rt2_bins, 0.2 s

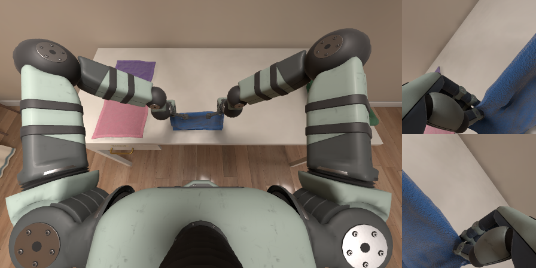R 506 -93 936, 0 1 -100, 100 6 0, 0, tips 14 29 104, 18 41 105, 3 40 106, -11 38 103. L 494 134 936, -1 1 -100, -100 -5 1, 0, tips 14 -31 104, 19 -43 106, 3 -40 106, -11 -38 102. Base. Head 0 66. Camera 115 0 1547, 40 0 -91, 0 -100 0

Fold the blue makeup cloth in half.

0 116 128 145 128 128 128 255 128 128 128 128 127 128 128 128 128 128 128 128 116 128 145 128 128 128 255 128 128 128 128 128 128 128 128 128 128 128 128 128 128 128 128 128
